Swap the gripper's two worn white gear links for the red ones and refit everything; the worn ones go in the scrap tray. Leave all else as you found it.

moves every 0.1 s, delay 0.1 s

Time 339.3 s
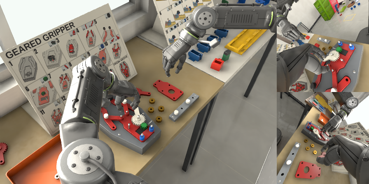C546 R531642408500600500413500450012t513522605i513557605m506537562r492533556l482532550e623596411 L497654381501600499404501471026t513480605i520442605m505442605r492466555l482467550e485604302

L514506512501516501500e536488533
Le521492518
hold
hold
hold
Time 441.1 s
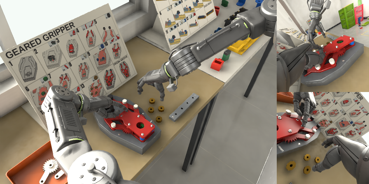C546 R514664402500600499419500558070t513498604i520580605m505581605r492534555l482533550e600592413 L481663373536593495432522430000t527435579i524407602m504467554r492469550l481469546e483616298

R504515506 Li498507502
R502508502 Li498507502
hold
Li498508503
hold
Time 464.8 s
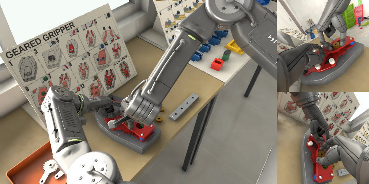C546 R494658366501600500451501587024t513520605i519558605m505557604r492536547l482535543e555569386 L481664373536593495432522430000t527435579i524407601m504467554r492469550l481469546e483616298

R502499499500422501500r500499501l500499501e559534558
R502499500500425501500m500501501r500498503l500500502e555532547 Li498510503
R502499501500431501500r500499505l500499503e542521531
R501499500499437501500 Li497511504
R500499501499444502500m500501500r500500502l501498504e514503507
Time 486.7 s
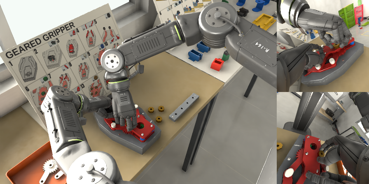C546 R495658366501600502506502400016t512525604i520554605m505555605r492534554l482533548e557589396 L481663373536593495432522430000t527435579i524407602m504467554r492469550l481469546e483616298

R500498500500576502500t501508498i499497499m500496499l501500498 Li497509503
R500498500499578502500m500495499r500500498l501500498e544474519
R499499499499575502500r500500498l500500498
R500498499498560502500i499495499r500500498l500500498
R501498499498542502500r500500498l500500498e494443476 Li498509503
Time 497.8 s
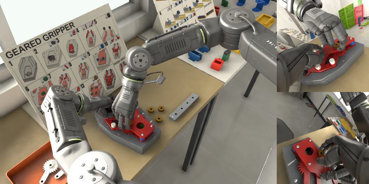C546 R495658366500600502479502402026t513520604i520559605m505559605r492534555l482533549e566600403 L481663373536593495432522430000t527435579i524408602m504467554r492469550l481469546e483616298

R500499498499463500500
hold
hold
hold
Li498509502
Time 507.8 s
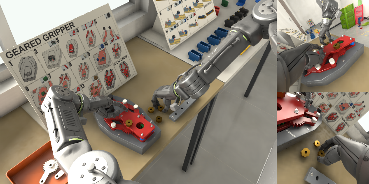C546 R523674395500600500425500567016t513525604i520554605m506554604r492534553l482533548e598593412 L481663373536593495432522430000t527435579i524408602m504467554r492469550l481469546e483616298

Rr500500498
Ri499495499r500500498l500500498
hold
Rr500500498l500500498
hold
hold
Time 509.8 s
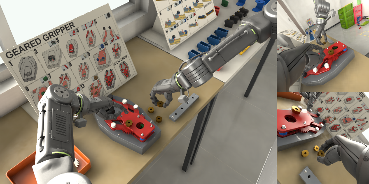C546 R521663391501600500407501536017t513525604i519554605m506554604r492534548l482534544e607592413 L483657363534594494432520430000t527435579i524409603m504467554r492469550l481469546e472612280

R488473475500459501500 L503514486
R488474475499459501500 L502512493
R488476475499461501500 L501508497
R488479474499462501500 Li499500500
R487484474499464501500 Li499501500
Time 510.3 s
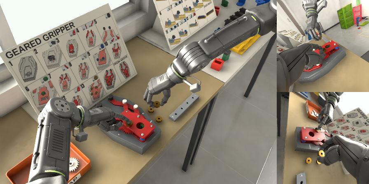C546 R516652380501600500403501476016t513525604i519554605m506554604r492534548l482534544e605586412 L483661359535594494432521430000t527435579i525405601m504467554r492469550l481469546e471614277

R487489473500464500500
R486495471500463500500 L501502499i498503501
R485499468500461500500
R484501466499460500500e459513497 Li498504502
R484502465499459501500e455514494
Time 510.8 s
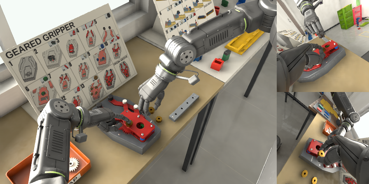C546 R511650370501600501424501435016t513525604i519554605m506554604r492534548l482534544e592588411 L483661358535593494432521430000t527435579i525405601m504467554r492469550l481469546e471614277

R485503465499459501500 Li498505502
R486504467499460501500 Li498506502
R490508475499467500500 Li497507502
R493511484499477500500 Li497507503
R497509492500487500500
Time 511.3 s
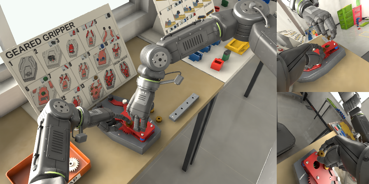C546 R505652357501600500468500405016t513525604i519554605m506554604r492534548l482534544e576594408 L483661358535593495432522430000t527435579i525405601m504467554r492469550l481469546e471615277

hold
Li497508503
hold
Li497509503
hold
R501502500 Li497509503
R503505500500500501500 Li497510503
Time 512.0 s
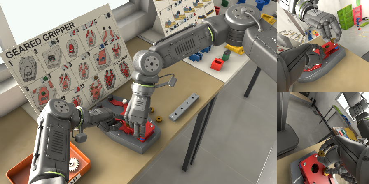C546 R505654356501600500475500403016t513525604i519554605m506554604r492534548l482534544e575596407 L483661358535593495432522430000t527435579i524406601m504467554r492469550l481469546e471615277

R503507501
R503508501 Li497510503
R502507501 Li497511503
R501506500
R500504499500501500500
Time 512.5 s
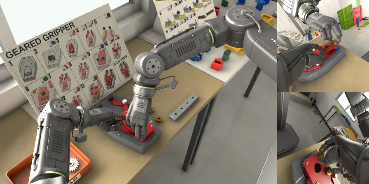C546 R506656357500600500475500403016t513525604i519554605m506554604r492534548l482534544e576597407 L483661359536593495432522430000t527435579i524406601m504467554r492469550l481469546e471615277

R500503499500503500500e500499500
R500501499500508500500e503496501 Li497511504
R500501499500514500500 Li497512504
R500501499500526500500
R500501499500541500500e516474503
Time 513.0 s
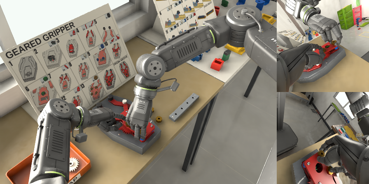C546 R505657357500600500466500406016t512525604i519554605m506554604r492534548l482534544e577596408 L483660359536593495432522430000t527435579i524407602m504467554r492469550l481469546e471614277

R500501500500552500500
R501500499500556500500e507459495
R501500498499554500500e506479498 Li497512504
R501500498499552500500 Le500496502
R501501498499558501500 Li498513504
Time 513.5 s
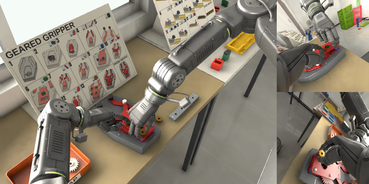C546 R506657357502600501414502449016t512526604i519554605m506555604r492534548l482534544e581585408 L483660358536593495432522430000t527435579i524406602m504467554r492469550l481469546e471614277

R500500499500567501500 Li497512503
R499500499500575502500e465516490 Li497512503
R498500499501579502500e445491474
R499500498501580502500e432464455 Li497513503
R499500499502579501500e428444436
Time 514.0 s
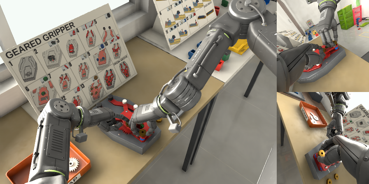C546 R506657356502600498408502540016t512526604i519554605m506555605r492534548l482534544e568585402 L484660359536593495432522430000t527435579i524407602m504467554r492469550l481469546e471614277

R500500500503579500500e433439423
R500499501503577500500e444444417
R500499500503558500500e462462434 Li497513504
R500498500502535500500i500494499m499495499r500501499l500501499
Li497514504
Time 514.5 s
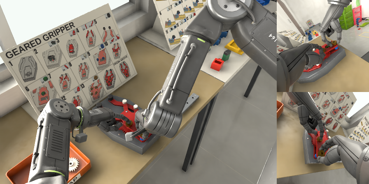C546 R505657356500600499483501598016t512526604i519554605m506555605r492534548l482534544e548566376 L483661358536593495432522430000t527435579i524406601m504467554r492469550l481469546e471614277

R501499501
R501500501501501500500
R501500500 Li496514504
hold
Li497515504
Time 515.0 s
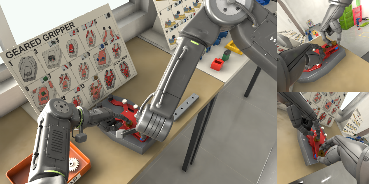C546 R505657356500600500490500600016t512525604i520553605m505555605r492535547l482535543e547565374 L483660358536593495432522430000t527435579i524407602m504467554r492469550l481469546e471614277

R501500500500499500500t501506499i499498499m500498499 Li497515504
R501500500500498500500t500501500i500499500m500499500e500496496
R500500500500495500500t500499500i500501500m500501500e501493496
R500499500500492500500t500499500i500502500m500502500e502493497
R500499500500480500500t500498500i500502500m500503500
R501499501500460500500t500498500i500502500e519496521
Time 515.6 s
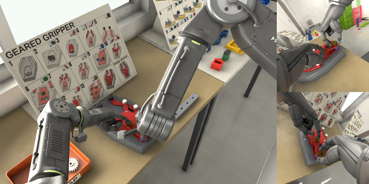C546 R505657356500600500484500599020t512523604i520555605m505556605r492535547l482535543e548563374 L483660359536593495432522430000t527435579i524407602m504467554r492469550l481469546e471613277

R501499501500441500500i500502500e532504541 Li497515504
R501499500499429500500e544513556
R501499498499424500500e556531570
R501499499499422501500i500501500r500500501l500500501e564542570 Li496516504
R502499500500422502500i500501500r500499503l500499503e565542560
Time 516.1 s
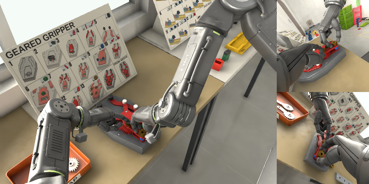C546 R505657356502600499411502545024t512521604i520558605m505558605r492535547l482535543e564569394 L484660359536593495432522430000t527435579i524408602m504467554r492469550l481469546e471613277

R502500501500421502500t500499500l500499502e551521536
R501500501499429502500r500499505l500498504
R499498500498445503500t501499500l500499502
R497496501498461503500r500500503e491465479
R496496501499472503500m501500500r500500502l501500502e496489493 Li497514503
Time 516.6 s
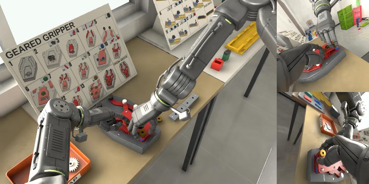C546 R506658356502600500408502462026t512520604i520558605m505559605r492534553l482533547e575568400 L484660359536593495432522430000t527435579i524408602m504467554r492469550l481469546e471614277

R496497501500475502500e505519511
R498499500500476501500
R501500500500472500500r500500501l500500501
R502500500500460500500
R501500500500446500500e493559512
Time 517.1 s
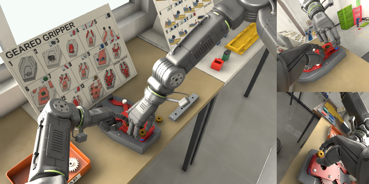C546 R505657357501600501432501427026t513520604i520558605m506559605r492534555l482533549e578581406 L484660359536593495432522430000t527435579i524408602m504467554r492469550l481469546e471614277

R501500500499433500500l500499501
R500500499498426500500e462540489
R500500498498423500500e450524478
R500500497498424500500e444500468 Li496514504
R500500498499443500500e455489471
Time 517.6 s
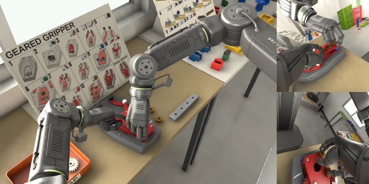C546 R505657357500600500512500401026t513520604i520558605m506559605r492534555l482532550e565595402 L484660359536593495432522430000t527435579i525408602m504467554r492469550l481469546e471613277

R499499498500467500500
hold
hold
hold
hold
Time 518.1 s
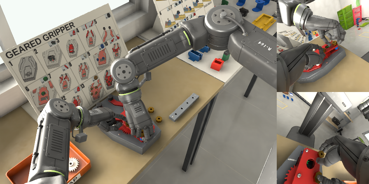C546 R505657356500600500549500413026t513520604i520558605m506559605r492534555l482532550e558592397 L484660359536593495432522430000t527435579i524408602m504467554r492469550l481469546e471613277

R500500500501501500500t500504500i500495500m500495500 Li496514503
R501500500500503500500
R501500500500507500500t500504500
R501500500500514500500i499498499
R500500500500532500500t501507498i499497498m499497498r500500499l500501498e521494513
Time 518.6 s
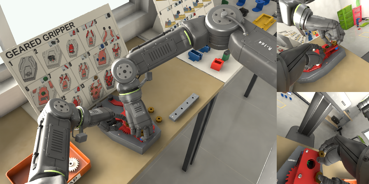C546 R505657356500600500541500409019t512523605i520554605m506555606r492534555l482532550e559592398 L484660359536593495432522430000t527435579i524408602m504467554r492469550l481469546e471613277

R500500500501552500500t501510497i499496499m499496498r500500497l501500498
R500500500500568500500m500496498l501500498e543481521
R501500500500575500500t502510498i499494499m500496499r500500498l501500498e546478519
R500500499499578501500t502509498r500500498l500500498
R500499498499575501500r500500498l500500498 Li497514504
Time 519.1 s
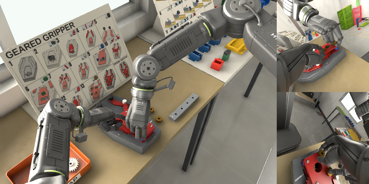C546 R505658357501600503460503408016t512526604i520555605m505554605r492534552l483533547e574584405 L484660359536593495432522430000t527435579i524408602m504467554r492469550l481469546e471614277

R500499498498558502500r499500498l500500498
R501498499498539502500
R501499500498524501500m500498499r500500498l500501498e487459472
R501499500499517500500e492478483
R502500498500515500500e501500501
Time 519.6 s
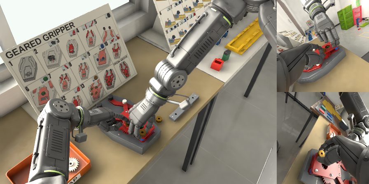C546 R505658357500600500416500446016t512525604i520554605m505553605r492534549l482534544e572563395 L483660359536593495432522430000t527435579i524408602m504467554r492469550l481469546e471614277

R501500498500515500500r500501499l500501499e511519517
R500499499500516501500e516531525
R500499500500516501500
R499499500500516501500
R499499500500515500500t502507498i499495498r499501499
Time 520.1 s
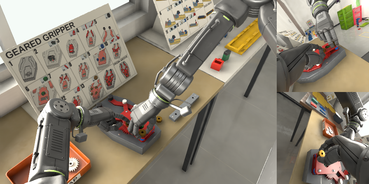C546 R505658356500600500406500466016t512525604i520554605m505554605r492534548l482535543e577571402 L484660359536593495432522430000t527435579i524408602m504467554r492469550l481469546e471614277

R500500499500527500500t502505498m500498499 Li497514503
R500500500501546500500i499496499
R500500500501563500500r500501500e476527499
R499499500500573501500t502507499i499495499e458511483
R499499499500577501500t502507498i499493498m500496499e443489464
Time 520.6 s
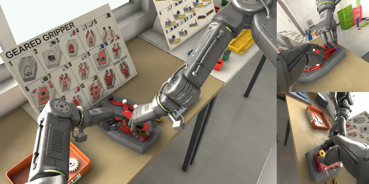C546 R505658357502600500403502526017t513525604i520555605m505554604r491536547l482535543e572580403 L484660359536593495432522430000t527435579i524408602m504467554r492469550l481469546e471613277

R500499499501578501500t501509498e435466442
R500499499502578500500e436451424
R501499500503578499500t502511497i499493498e444450416
R501498500503564500500e460465430
R501498500502541500500
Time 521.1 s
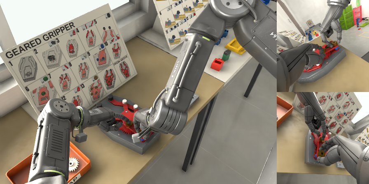C546 R505658356500600499480501598016t512525604i521553605m505553605r491536547l482535543e550565377 L483660358536593495432522430000t527435579i524407602m504467554r492469550l481469546e471614277

Li497514504
hold
Rt503507499i498495499m500498500
hold
Rt502505499i499496499m500499500
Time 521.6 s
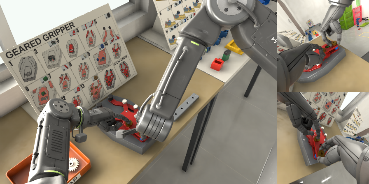C546 R505658356500600500490500600017t513524604i520554605m505553605r491536547l482535543e547564372 L483660359536593495432522430000t527435579i524407602m504467554r492469550l481469546e471613277

R500500500500498500500t500502499i500499499
R500500500500496500500t499500500i501500500m500501500
R500499500500493500500t499499500i501501500m500502500
R501499500500485500500t500499500i500502500m500503500
R501499500500466500500t500498500i500502500
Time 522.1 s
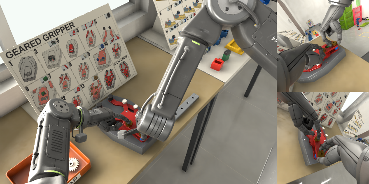C546 R505657356500600500483500599021t512522604i521555605m505555605r491536547l482535543e548563373 L483660359536593495432522430000t527435579i524407602m504467554r492469550l481469546e471613277

R501500500500446500500e527504538
R501499500500431500500i500502500m500501500r500499501l500500501e540512554
R501499499500425500500m500502500r500499504l500499503e553529570 Li496515504
R502499499500423501500r500499503e561538569
R501499500500422501500t501499500i499501500r500498503l501499504e565540562
